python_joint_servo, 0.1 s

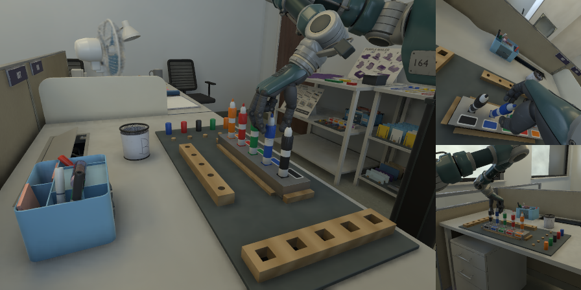R joints 113 32 -124 122 -122 72 -67, 502 -67 134, 0 0 -100, 97 -26 0, 33, tips 15 23 125, 24 71 125, 6 71 125, -10 40 66, -21 39 59. Torso joints 622. Base. Camera 840 393 304, -38 -85 -36, -92 40 3
arm.servo_j([1.972, 0.560, -2.166, 2.127, -2.135, 1.260, -1.171])
arm.gripper.move(0.033)
arm.move_thumb(0.015, 0.023, 0.125)
arm.move_index(0.024, 0.071, 0.125)
arm.move_middle(0.006, 0.071, 0.125)
arm.move_ring(-0.010, 0.040, 0.066)
arm.move_little(-0.021, 0.039, 0.059)
torso.move(0.622)
base.move(0.000, 0.000, 0.000)

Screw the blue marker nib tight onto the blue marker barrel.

arm.servo_j([1.994, 0.698, -2.208, 2.154, -2.219, 0.971, -1.583])
arm.gripper.move(0.032)
arm.move_ring(-0.010, 0.040, 0.065)
